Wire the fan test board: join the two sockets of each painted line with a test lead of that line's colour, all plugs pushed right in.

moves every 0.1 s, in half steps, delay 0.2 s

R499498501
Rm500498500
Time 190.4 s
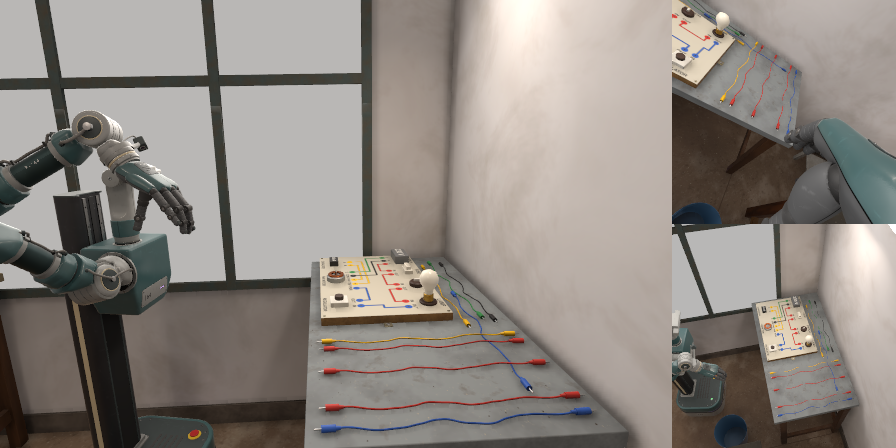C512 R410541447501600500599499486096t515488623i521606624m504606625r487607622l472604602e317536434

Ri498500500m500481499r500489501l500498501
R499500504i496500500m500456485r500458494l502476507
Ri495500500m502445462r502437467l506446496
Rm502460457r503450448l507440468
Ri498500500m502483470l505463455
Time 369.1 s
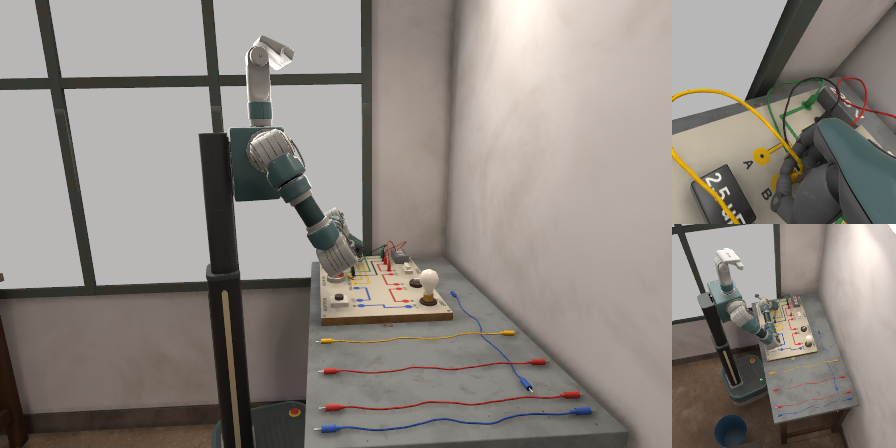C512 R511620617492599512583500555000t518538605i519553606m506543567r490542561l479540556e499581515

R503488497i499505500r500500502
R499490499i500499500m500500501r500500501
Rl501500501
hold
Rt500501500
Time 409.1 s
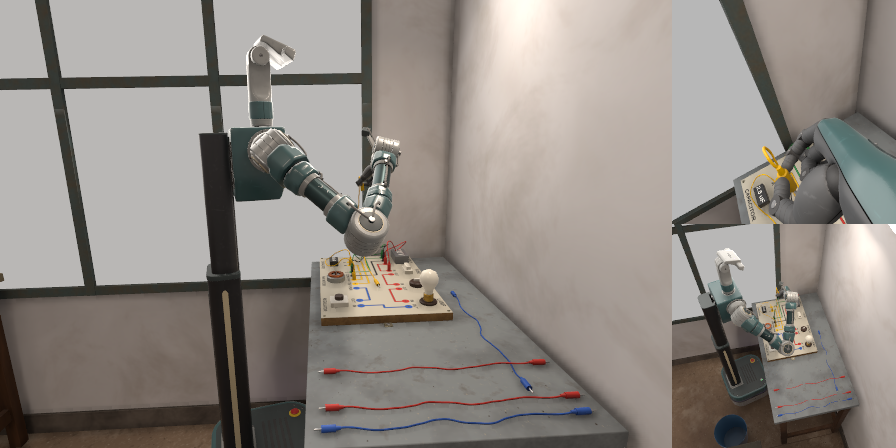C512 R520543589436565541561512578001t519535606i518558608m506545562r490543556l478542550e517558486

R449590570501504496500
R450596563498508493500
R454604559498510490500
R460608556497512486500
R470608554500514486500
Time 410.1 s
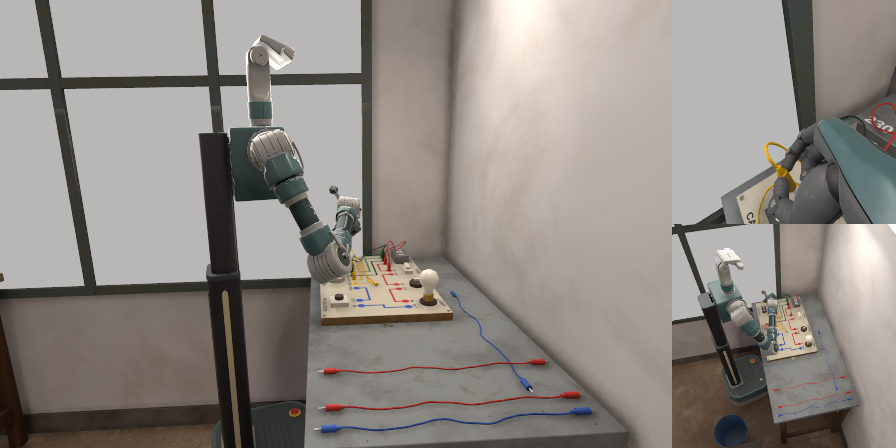C512 R501594623448570549571502571001t519535606i519558608m506545562r490543556l478542550e493583504

R526560514513502510500
R520546503509502506500
R515530493
R511518489t501518489i503484489
R510510490t500514493i502487493m500501499r499501499
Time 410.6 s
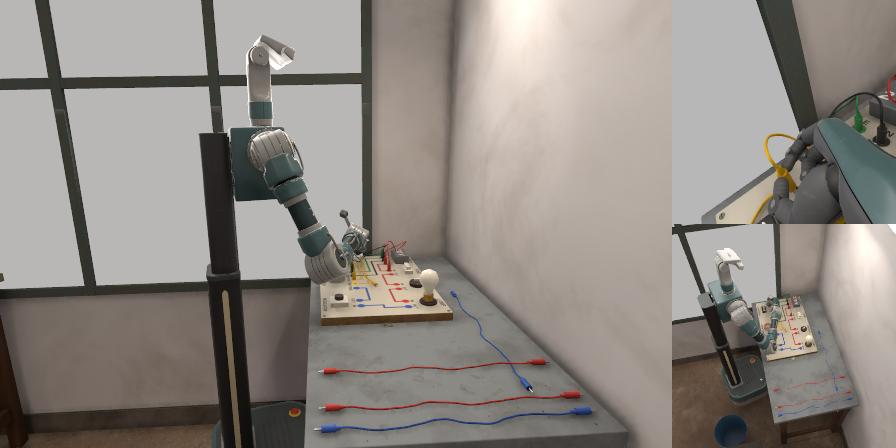C512 R507612630444559558572500569001t519535606i519558608m506545562r490543556l478542550e492584506

R507504493t500511495i502490495
hold
Rm500499501
hold
hold
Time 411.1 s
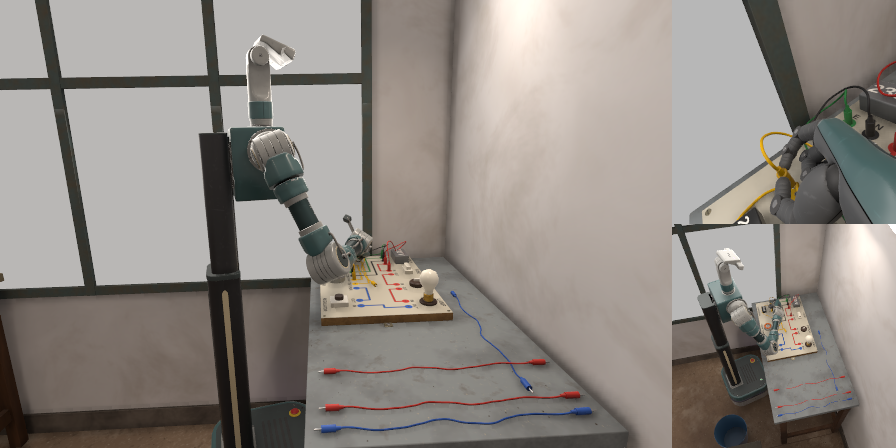C512 R510615627444559559573500569001t517536606i521558609m506546561r489544555l478542550e493583504

R499496499
R501492496
R503490494
R501490496
hold
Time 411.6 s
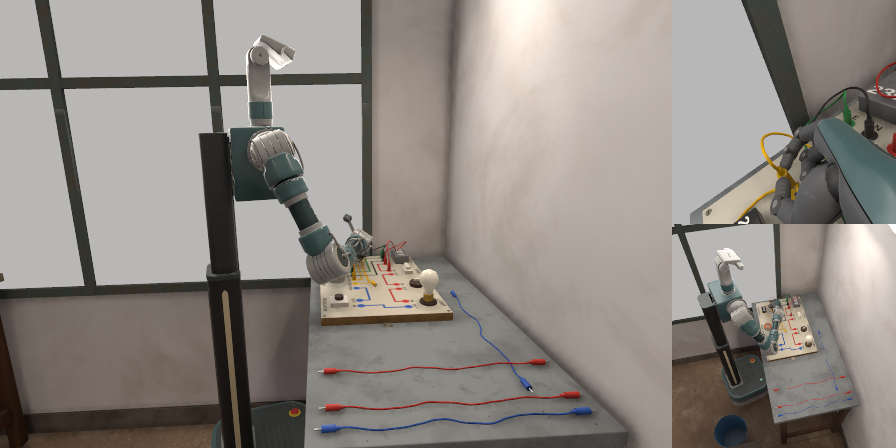C512 R510614627444559559573500569000t517536606i521558609m506545562r489544555l478542550e493583504

hold
hold
hold
R504494493497500497500
R514486483493500493500
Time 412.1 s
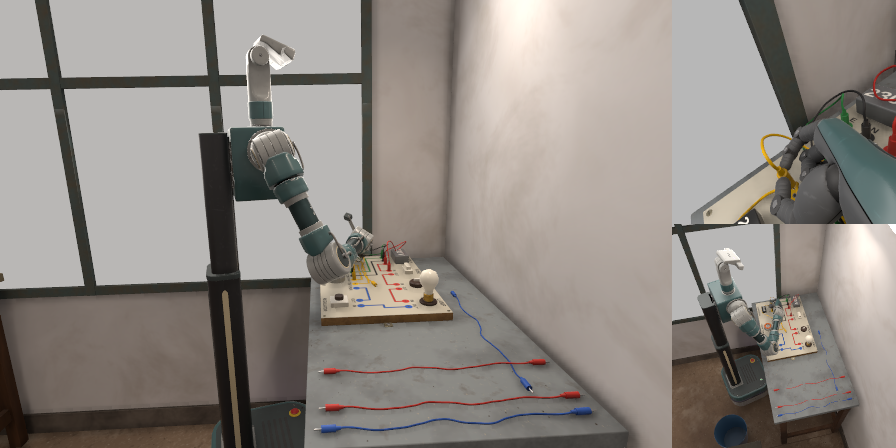C512 R511613626445559559573500569000t517536606i521558609m506545562r489544555l478542550e493582503

R525478474490500490500
R529474470489500489500
R526476473489500489500
R519482480491500492500
R510490490
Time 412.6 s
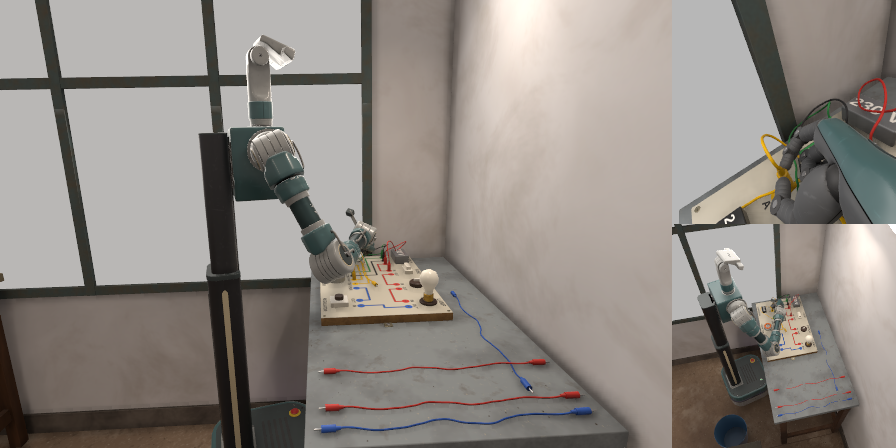C512 R516609621448565555573500569000t517536606i521558609m506545562r489544555l478542550e496580500

hold
hold
hold
hold
hold
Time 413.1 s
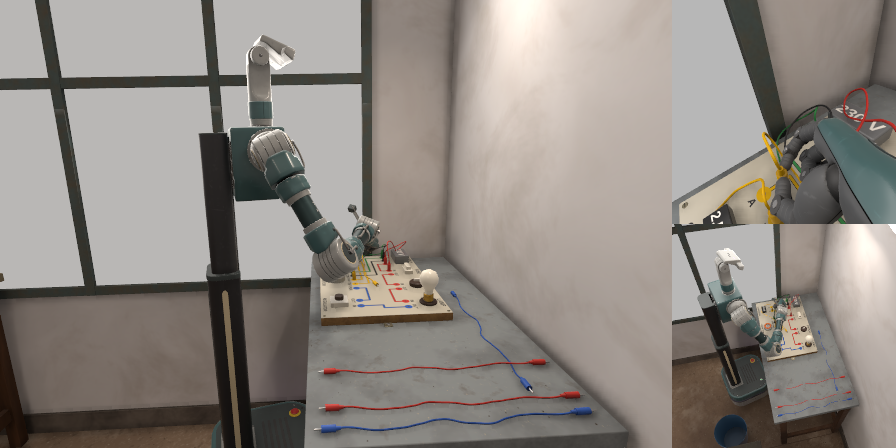C512 R519607618451569553573500569000t517536606i521558609m506545562r489544555l478542550e498579498

hold
R492504509501500501500
R483508514506500506500
R473512524510500510500
R469518529511500511500
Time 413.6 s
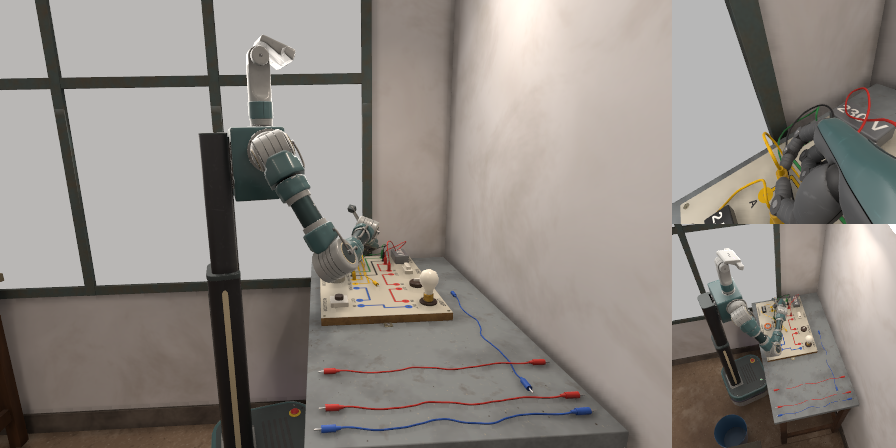C512 R518607619450568553573500569000t517536606i521558609m506545562r489544555l478542550e498579498

R469522529510500510500
R473524524507500507500t502512493i500488492r500499500
R482520516t502510495i500490494
R489514509501500501500i501489494
hold
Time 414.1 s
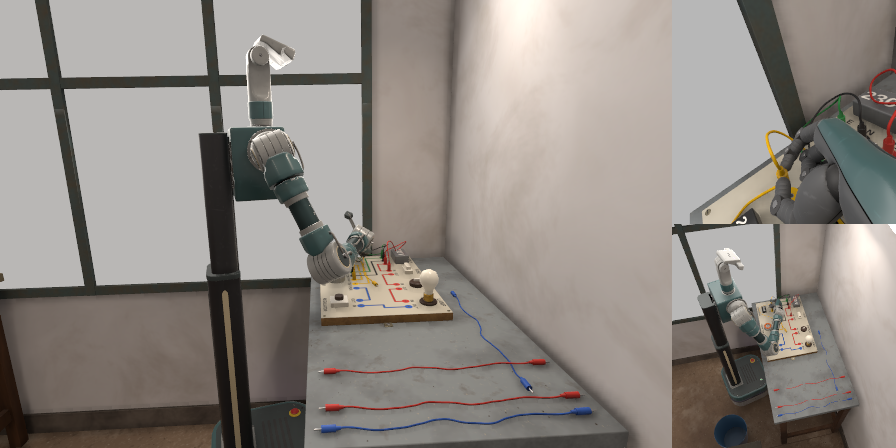C512 R511612626445559558573500569001t517536607i519558609m506545562r489543555l478542550e494582502

hold
R499502501
hold
hold
hold
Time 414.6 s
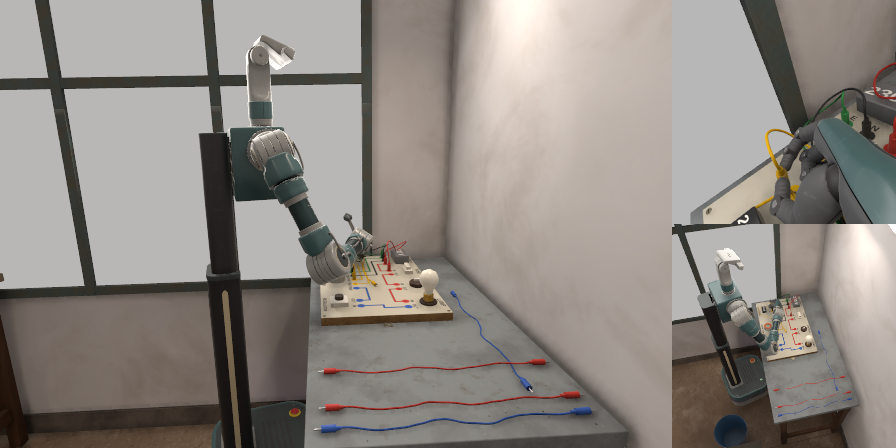C512 R510613626444559559573500569001t517536607i521558609m506545562r490543555l478542550e493583503

R501506501490500490500
R504514501481500482500
R504512504484500485500
R500508506
R499506504t501510495i500490494
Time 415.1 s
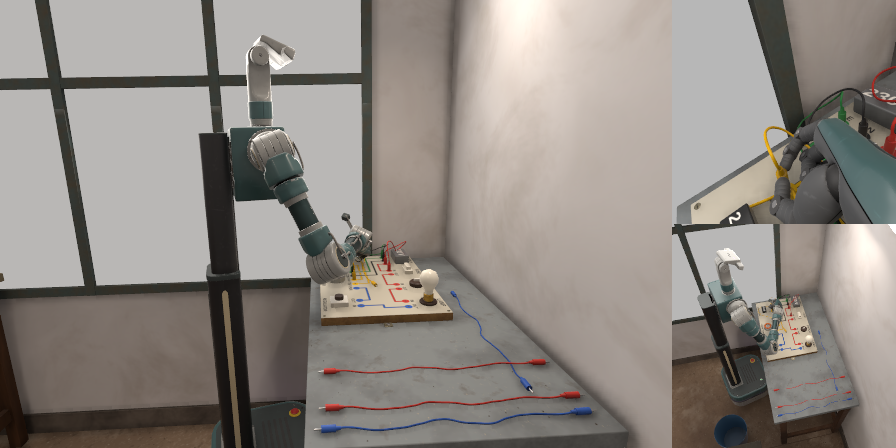C512 R511616626449567553573500569001t517536607i521558609m506545562r490543555l478542550e493583505

R499506504
R499506504t501509495
R499506504i501491495
R497506503
R497506503
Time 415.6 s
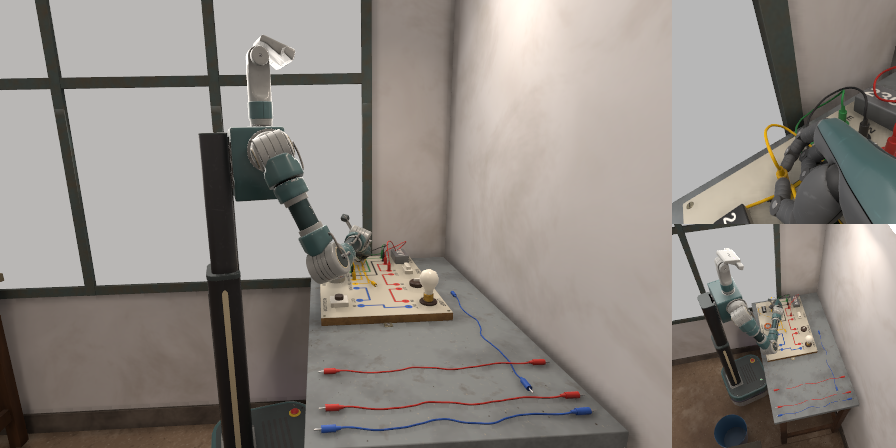C512 R512617627450569553573500569001t517535607i519558609m506545562r490543555l478542550e493583506

Rt501511494i500489493
Rt502513493i501487492
Rt502516491i503486491
R497502500t501514493i503488493
R497502500499500499500t501516491i503485491
